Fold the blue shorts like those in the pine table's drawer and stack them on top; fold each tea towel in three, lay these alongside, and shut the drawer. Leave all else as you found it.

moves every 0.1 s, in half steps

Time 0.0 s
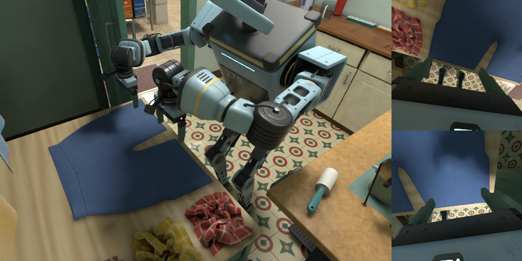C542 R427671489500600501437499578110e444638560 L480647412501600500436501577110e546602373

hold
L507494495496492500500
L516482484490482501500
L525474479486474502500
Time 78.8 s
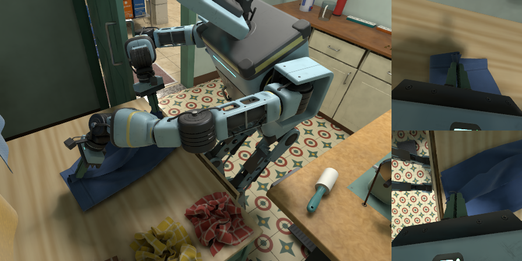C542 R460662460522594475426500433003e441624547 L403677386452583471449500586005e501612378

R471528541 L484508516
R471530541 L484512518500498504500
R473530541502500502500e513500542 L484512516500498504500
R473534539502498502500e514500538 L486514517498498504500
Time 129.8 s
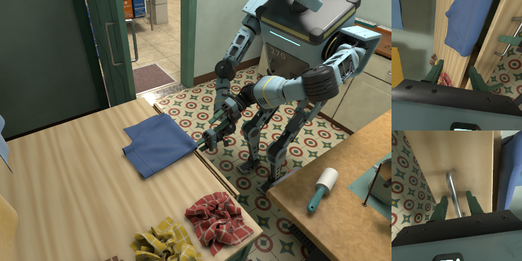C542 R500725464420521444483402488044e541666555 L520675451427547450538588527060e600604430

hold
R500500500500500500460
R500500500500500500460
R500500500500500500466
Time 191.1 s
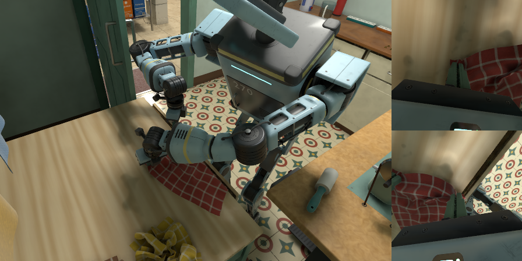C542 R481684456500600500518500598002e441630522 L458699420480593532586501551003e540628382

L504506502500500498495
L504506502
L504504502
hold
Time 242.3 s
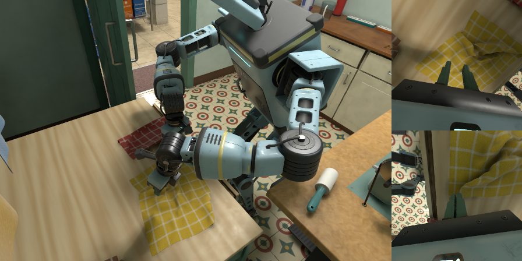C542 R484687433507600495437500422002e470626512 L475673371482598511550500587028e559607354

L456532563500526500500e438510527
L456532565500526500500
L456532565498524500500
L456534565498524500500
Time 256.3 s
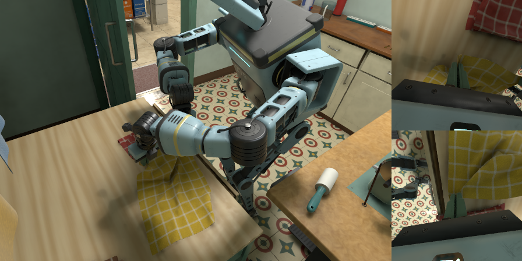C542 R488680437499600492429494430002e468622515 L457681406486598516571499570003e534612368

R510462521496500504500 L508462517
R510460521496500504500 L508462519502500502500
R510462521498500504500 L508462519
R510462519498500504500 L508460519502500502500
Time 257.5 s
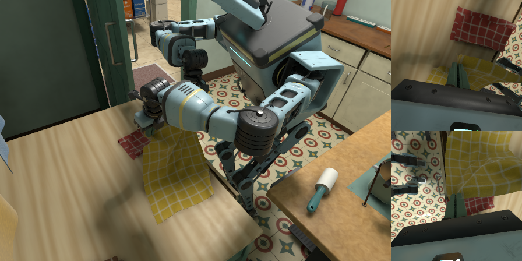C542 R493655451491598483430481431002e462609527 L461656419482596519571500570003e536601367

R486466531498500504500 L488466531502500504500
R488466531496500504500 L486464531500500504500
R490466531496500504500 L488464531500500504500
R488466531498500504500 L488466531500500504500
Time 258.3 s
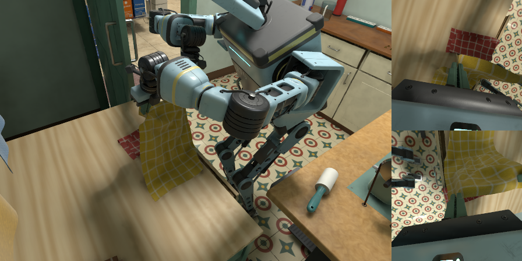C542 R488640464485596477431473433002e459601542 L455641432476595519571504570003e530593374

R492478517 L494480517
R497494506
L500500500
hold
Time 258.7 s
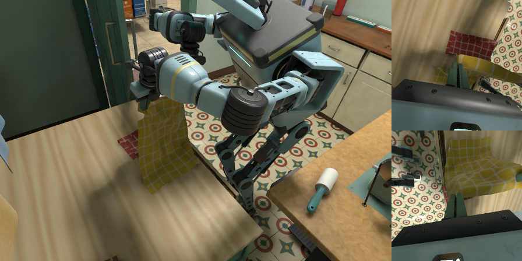C542 R487639465485596477431473433002e459600545 L455640433475595519571505570003e528592375

hold
hold
hold
hold
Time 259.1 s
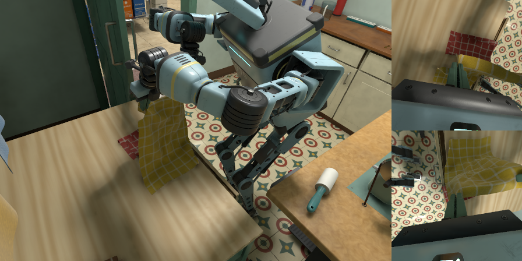C542 R487639466485596477431473433002e459600545 L455640433475595519571505570003e528592375

hold
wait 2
R491488509500500502500 L491488507502500502500
R484478518498500504500 L482476516503500506500
R479472522498500504500 L477468522503500506500
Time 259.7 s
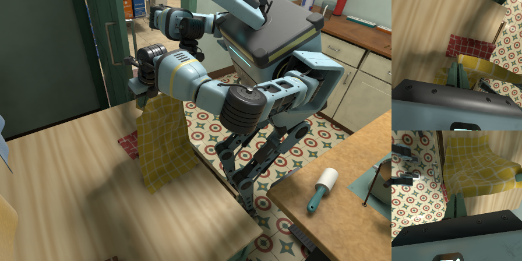C542 R485636468483596476432471433002e459599547 L452636436473594520571505570003e528591376

R479474522498500504500 L477470522503500506500
R480474520 L478470520505500507500
R480474520498500502500 L478472520505500507500
R479474522498500504500 L477470522505500507500
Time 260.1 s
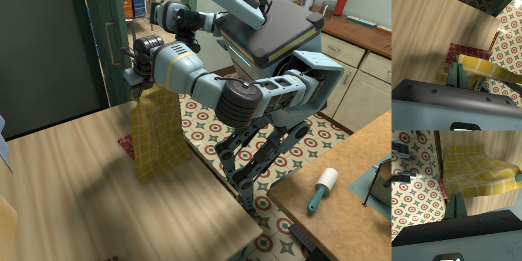C542 R481631472482595475432469433002e460597553 L448631439469592523571506570003e525589379

R479474524498500504500 L477474522503502506500
R479482524 L477482524503502506500
R477492524502500502500 L475490525
R475496525504500502500 L475496525502500502500e483490528
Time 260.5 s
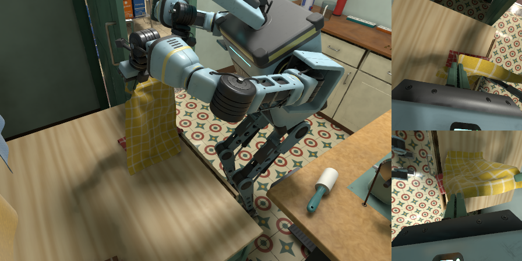C542 R476627477479594474433467433002e460596560 L443627444466590526571507570003e522589384

R475494525504502502500e505494529 L475496525502500504500e485494524
R475494527502502502500 L475494525e485498524
R475492525502502504500 L475490527502500504500
R475500525 L475500525502498504500
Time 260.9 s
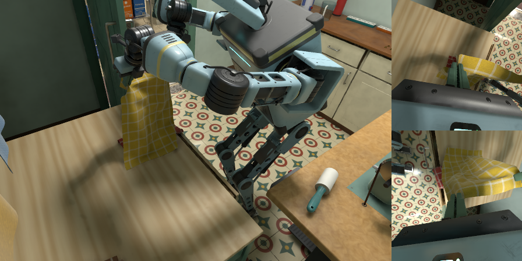C542 R471626482477594476433467434002e461595566 L438626450464589526571508570003e518588390

R475496523502500502500 L475496523
R484496514502500502500 L486496515502500502500
R495498506 L495498506
hold
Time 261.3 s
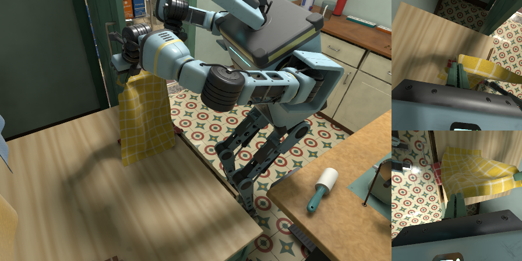C542 R468625486476594477433467433002e462596569 L434625453462588527571509570003e516588393

hold
hold
hold
R500500500
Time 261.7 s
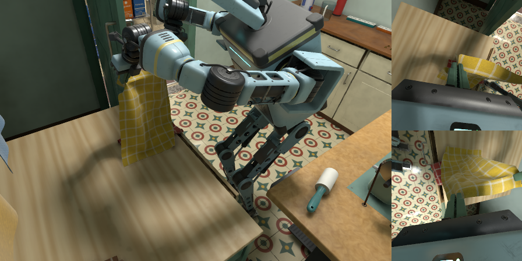C542 R468625486476594477433467433002e462596569 L434625453462588527571509570003e516588393

hold
hold
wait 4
R505482494499498492500 L507488495
R511464489500498486500 L511478489500500502500
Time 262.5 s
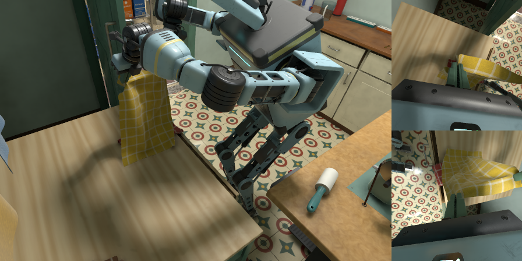C542 R468623485480595477432469433002e462595569 L435624453462588527571509570003e517588392

R514456485500498484500 L514472485502500504500
R514458485500498484500 L516476486
R514458487500496484500 L516476488502500502500
R514456487500496484500 L514476487502502502500
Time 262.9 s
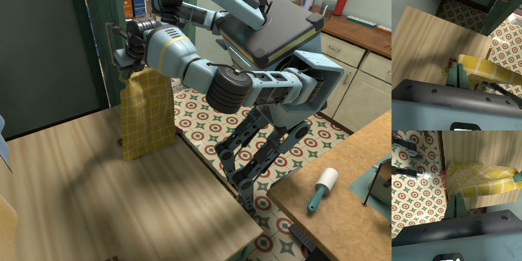C542 R471613482492597476431477432002e462592565 L438618450460587528571510570003e520586388

R514456487498496484500 L514474487502502502500
R514460485500498486500 L516476486502500502500
R518474480499500492500e501480478 L520482480500500502500e521486478
R525490473e501482474 L525492473
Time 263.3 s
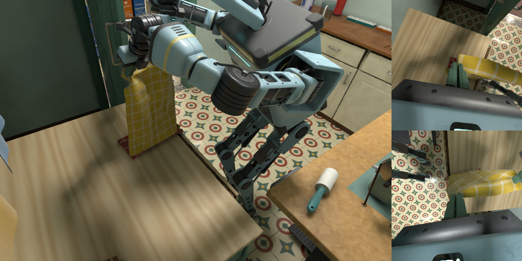C542 R474607479500597476430483431002e462588560 L441614447459586529571510570003e523584384

R532496469 L530496469498500498500
R530496469 L530496469
R529498471 L528496469
R529498471 L530496469498500500500
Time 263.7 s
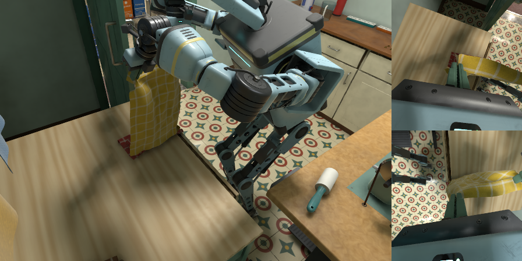C542 R480606473500597476430483431002e462585553 L448613440460587529571510570003e528583378

R530496469 L530496469498500498500
R530496469 L528496469
R530496469 L528498469498500498500
R527496473 L527498473
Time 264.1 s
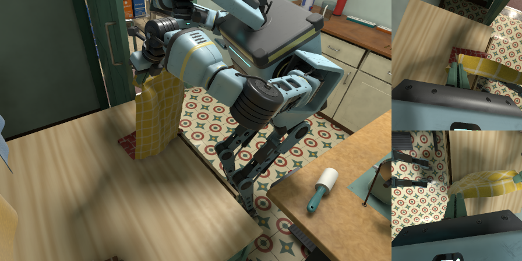C542 R488605465500597476430482431002e462583545 L455612433461588527571510570003e534584372

R516498484 L518496484
R507500495
hold
hold
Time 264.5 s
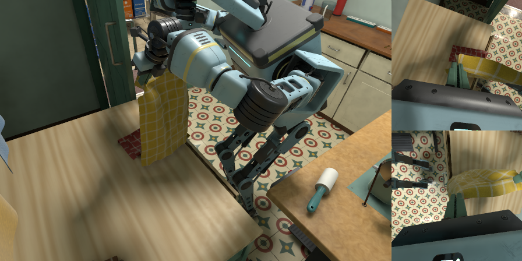C542 R489605464500597475430482431002e463582543 L456612432461588527571510569003e536584370

hold
hold
hold
hold
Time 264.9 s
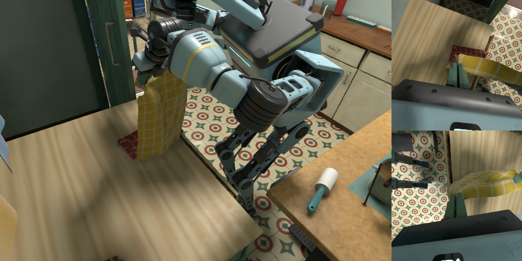C542 R489605464500597475430482431002e463582543 L456612432461588527571510569003e536584370

hold
hold
hold
hold
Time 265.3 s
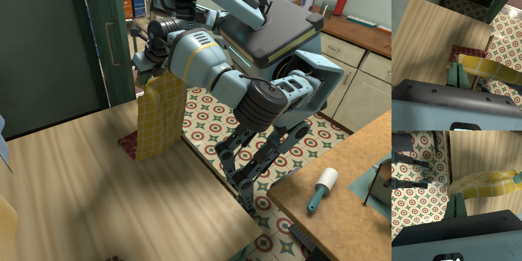C542 R489605464500597475430482431002e463582543 L456612432461588527571510569003e536584371

hold
hold
hold
hold
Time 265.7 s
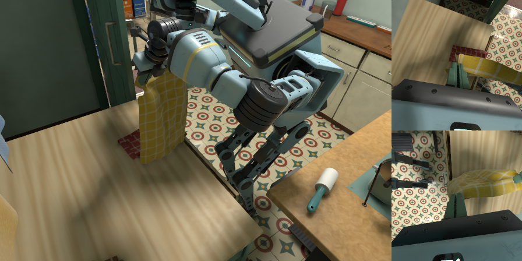C542 R489605464500597475430482431002e463582543 L456612432461588527571510569003e536584371

hold
hold
hold
hold
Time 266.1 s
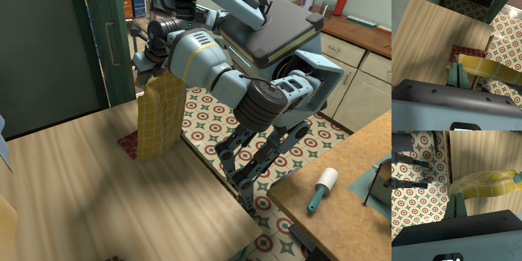C542 R489605464500597475430482431002e463582543 L456612432461588527571510569003e536584371

hold
hold
hold
hold
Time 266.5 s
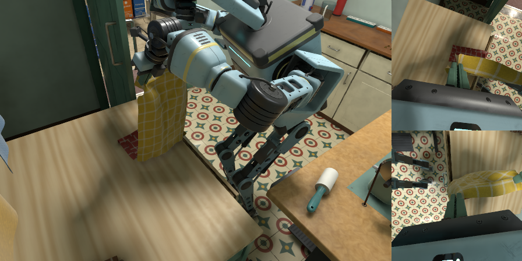C542 R489605464500597475430482431002e463582543 L456612432461588527571510569003e536584371

hold
hold
hold
hold
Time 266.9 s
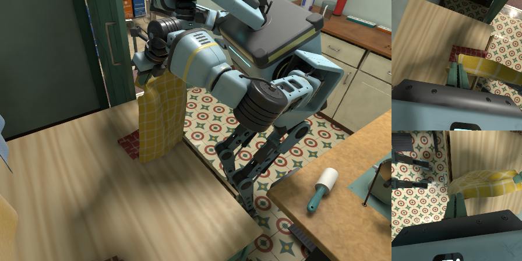C542 R489605464500597475430482431002e463582543 L456612432461588527571510569003e536584371

hold
hold
hold
hold
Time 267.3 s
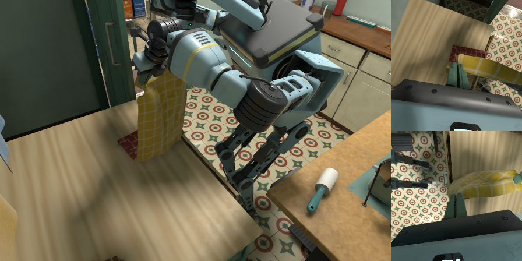C542 R489605464500597475430482431002e463582543 L456612432461588527571510569003e536584371

hold
hold
hold
hold
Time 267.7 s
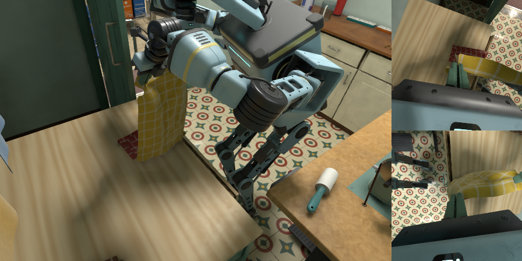C542 R489605464500597475430482431002e463582543 L456612432461588527571510569003e536584371

hold
hold
hold
hold
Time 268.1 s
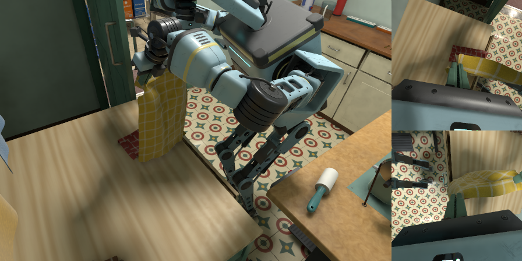C542 R489605464500597475430482431002e463582543 L456612432461588527571510569003e536584371

hold
hold
hold
hold
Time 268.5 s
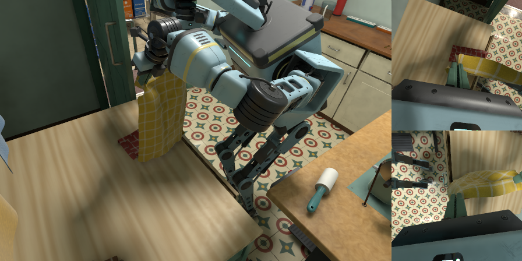C542 R489605464500597475430482431002e463582543 L456612432461588527571510569003e536584371

hold
hold
hold
hold
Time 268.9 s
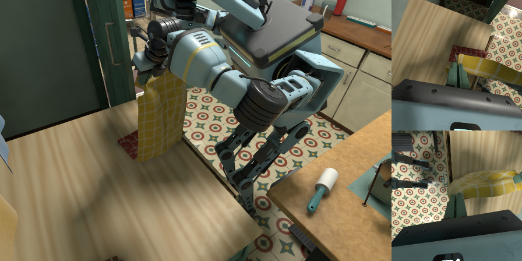C542 R489605464500597475430482431002e463582543 L456612432461588527571510569003e536584371

hold
hold
hold
L498502500
R495504506 L494506503
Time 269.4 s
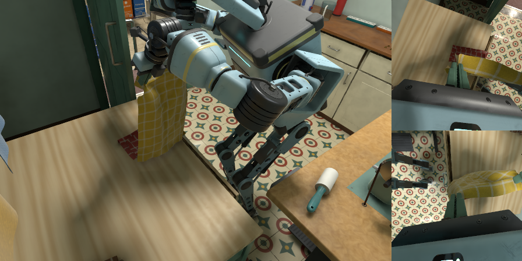C542 R489605464500597475430482431002e463582543 L456612432461588527571510569003e536584371

R489510511 L489512509500498500500e493498507
R486514513500498498500e498506518 L486514513e491496509
R488512513e498504520 L486514513
R488510513e498506516 L488514513
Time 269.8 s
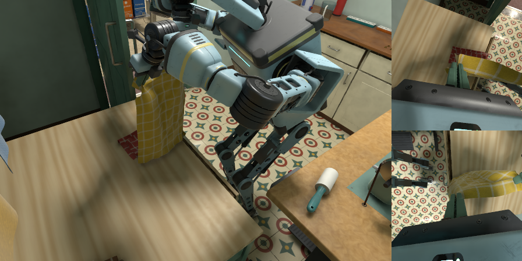C542 R486608467501597476430483430002e462584546 L453615434461588527571510570003e534584372

R488514515502500500500 L488516513
R486510517 L484510514
R482508518502500502500 L482508518
R480508520 L480510520498500500500
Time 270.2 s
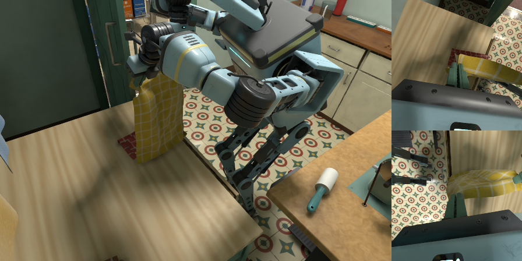C542 R483610470500597477430483430002e461586550 L450618438461588527571510570003e531585375

R482510520502500502500 L480510520
R482508520502502504500 L480508518500498498500
R482508518 L482508518
R482508518502500502500 L482508518
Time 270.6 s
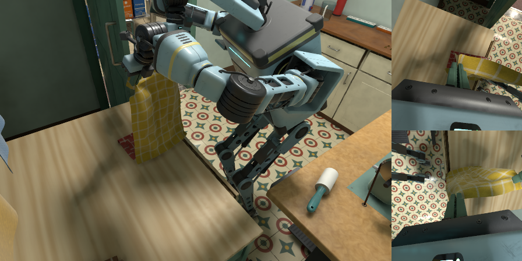C542 R479612474498597477430482431002e461588554 L446620442462588526570509571003e526586379

R482508520502500502500 L480508518
R482508520502500502500 L480508520
R482508520502500502500 L480508518500500498500
R482510520502500502500 L480510520e483498524
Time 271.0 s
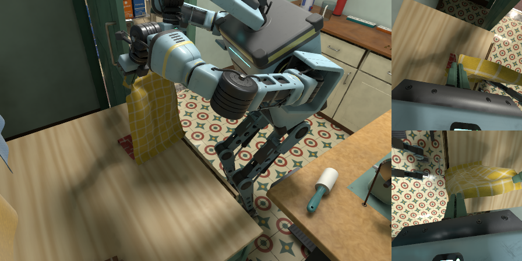C542 R475613478496598479431482430002e461590559 L442621446463589527571509570003e522587384

R480512520502502504500 L480514520498500500500
R480514520 L480514520
R482514520502500502500 L482514520
R482514520504500504500 L480514518
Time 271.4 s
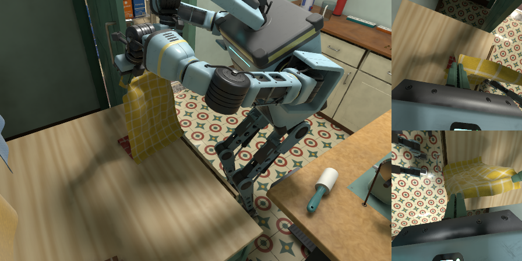C542 R470616483493598480431481431002e461592563 L437624450462589526571509570003e519587389

R482514520 L480514520500500498500
R480514520502500502500 L480514520
R479514522502500502500 L480514520
R481514522504502504500 L482514520498500500500
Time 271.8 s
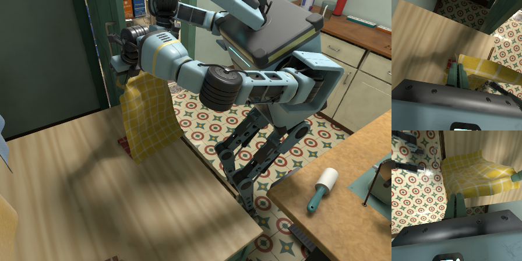C542 R467619486491598481431480431002e462594568 L434627454464589526571508570003e515589395

R482514520 L482514518
R482516518502500502500 L482516518
R480518520504500502500 L480518518
R482518520504502504500e506500521 L480518518
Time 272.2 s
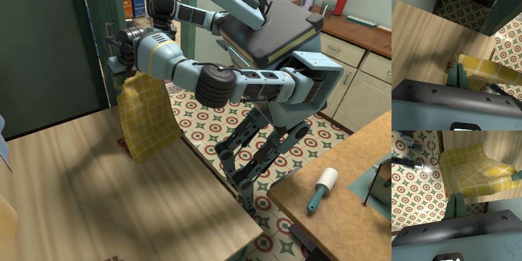C542 R463623491489598483431480431002e462596571 L430630458464590525571509570003e512591400

R482518520504502504500e506502521 L482518518e489506525
R482518520 L484520518e491504523
R482518520504500502500 L482518518
R482518520504500504500 L480520518
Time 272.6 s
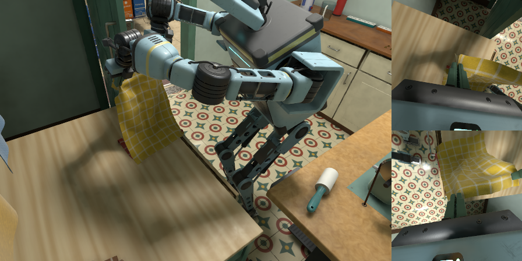C542 R458627495486598485431480431002e464597576 L426634462464590525571509570003e510592406

R482518520504502504500 L482518518
R482518520504502502500 L482518518
R482516518504500502500 L482516516
R489510511 L489512511
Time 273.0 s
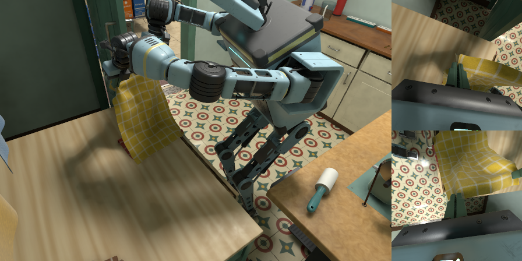C542 R454631499484598488431480431002e465600579 L422639466464590525571509570003e507595412

R496504504
hold
hold
hold
hold
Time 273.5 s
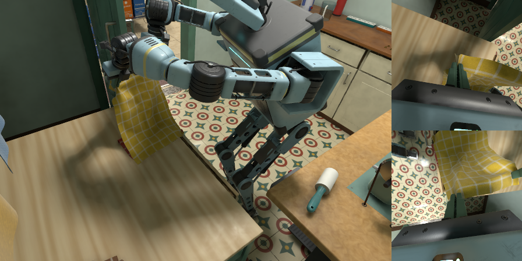C542 R454631499483598488431480431002e465600579 L421639466464590525571509570003e507595412

hold
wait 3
R495500507500502502500 L495500507
R490500515502502502500 L488500515
R488502519502502502500 L486500520502500502500
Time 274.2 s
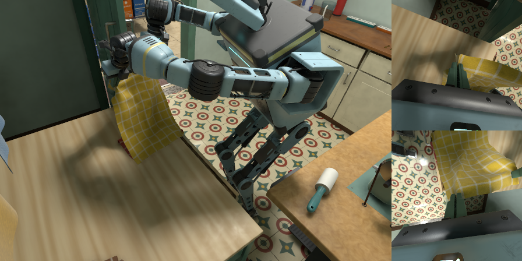C542 R453631501482598489431479431002e465600580 L420639467464590525571509570003e507596415

R486502520502502502500 L486500520
R488502519502502502500 L486500518
R488502517504502502500 L488500519
L493502511502498500500
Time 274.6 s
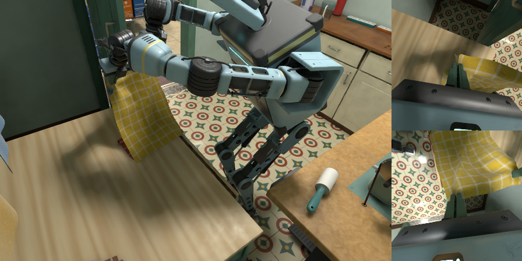C542 R450632505480598491430480432002e466600583 L417639472463589526571509570003e505597421

R498500504
L498500498500500502500
hold
L500500500500500500500
L500500500
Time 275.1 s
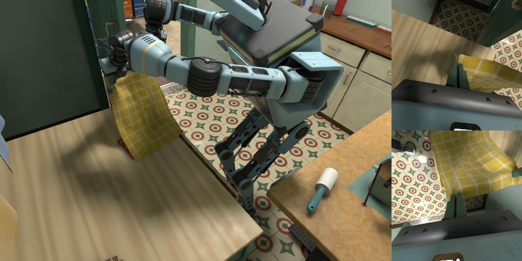C542 R450631505480598491430480432002e466600583 L417639472462589527571509570003e505597421

hold
hold
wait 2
R493498505 L491498509505502507500
R488498513500500502500 L484496516513502514500
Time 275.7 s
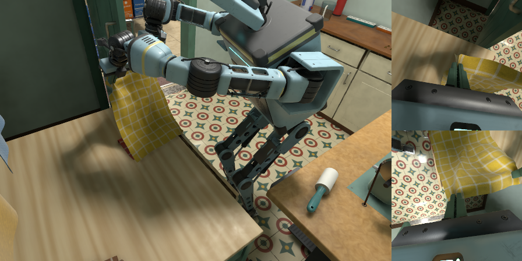C542 R449631505480598491430480432002e466600584 L416639473461588528571509570003e505597421

R484498514 L482498518514502516500
R489500511502498502500 L486500515513502514500
R500508500500498500500 L500508502506502505500
R514516487 L514518485497500494500
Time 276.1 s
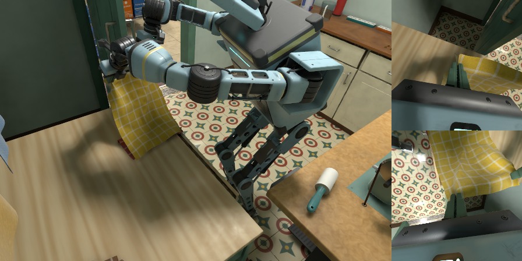C542 R448632507480597491431479431002e467601585 L414640475455582535571509570003e506600418

R521522478498500498500 L519522478491500489500e503490492
R523524476 L521524478489500489500e503492492
R523524478498500496500 L521522478489498489500
R520524480 L523526476489498489500
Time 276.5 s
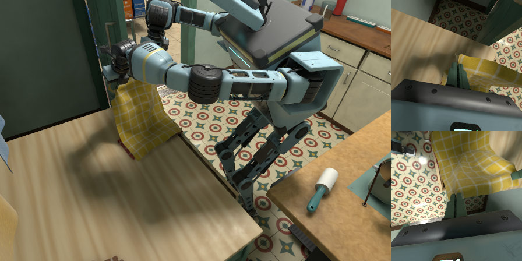C542 R452637502482598490430480431002e466603582 L419645470462588529571508570003e506600416

R521522478498500498500 L521522476489498489500
R523524478498498498500e495504487 L521524476489498489500
R523524478498498496500 L521522478489500489500
R520522480 L521522476489500489500
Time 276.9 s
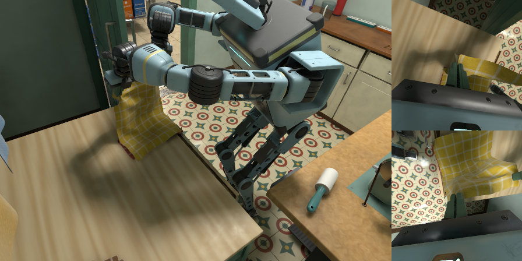C542 R457642498484598489430480431002e464604579 L424649465469593521572508569003e507599414

R521524478498500496500 L523526476491498489500
R521522478498500496500 L521522478495498491500
R523522478498498496500 L521522478495500493500
R523522478498498496500 L521524478495500493500
